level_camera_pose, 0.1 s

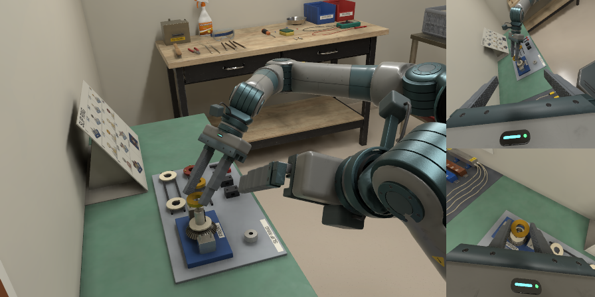R -109 541 792, -53 72 -44, -64 0 77, 51. L 69 337 479, -33 57 75, 91 40 11, 128. Base. Camera 685, -4 47 88, 100 8 0
R473635448447572456436500577051 L517584370467557575591540511128 B500500500

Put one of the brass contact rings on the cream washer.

R473639448447572455435500576041 L517584370467556575591540511128
